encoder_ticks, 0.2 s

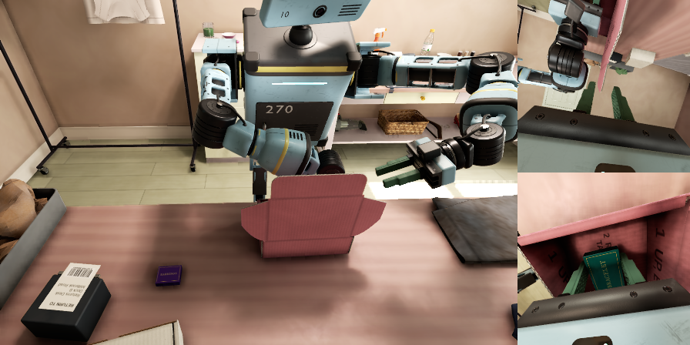R joints 114 4 -108 89 -91 71 -7, 452 40 36, 1 1 -100, 100 3 1, 55. L joints 135 50 -117 93 -6 49 95, 544 136 284, 2 -93 -37, 100 4 -4, 31. Torso joints 422. Base. Camera 1044 -178 687, -79 5 -61, 5 100 1
3349,2096,814,3056,1017,2856,1971,55,3582,2622,712,3103,1976,2606,3130,31,422,0,0,2048

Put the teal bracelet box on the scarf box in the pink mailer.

3348,2096,813,3054,1016,2855,1969,52,3581,2622,712,3103,1976,2606,3130,31,422,0,0,2048
